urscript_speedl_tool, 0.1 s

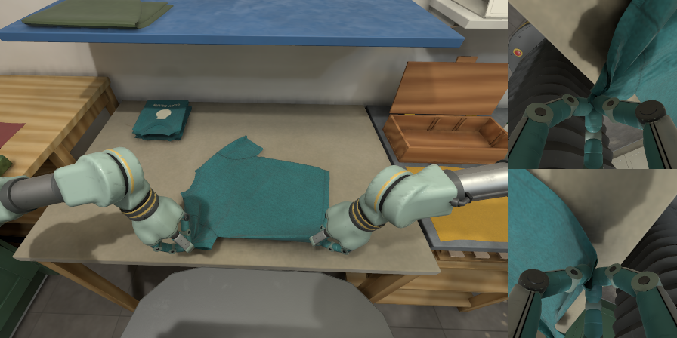R 158 528 241, -27 95 13, -17 9 -98, 0, tips 0 -10 144, 4 4 141, -6 5 142. L -152 509 221, 28 96 -5, 17 0 99, 0, tips 0 10 144, 5 -5 142, -5 -1 141. Base. Head 3 49. Camera 594, 0 75 66, 100 0 0

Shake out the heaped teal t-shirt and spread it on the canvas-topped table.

speedl(in_tool([0.011, 0.046, 0.016, -0.16, 0.04, 0.10]), a=5) # right
rq_move(233) # right
set_thumb([0.000, 0.000, 0.000]) # right
set_index([0.000, 0.000, 0.000]) # right
set_middle([0.000, 0.000, 0.000]) # right
speedl(in_tool([-0.005, -0.064, 0.012, 0.12, 0.12, 0.00]), a=5) # left
rq_move(230) # left
set_thumb([0.000, 0.000, 0.000]) # left
set_index([0.000, 0.000, 0.000]) # left
set_middle([0.000, 0.000, 0.000]) # left
set_base([0.000, 0.000, 0.00])
set_head([0.00, 0.00])
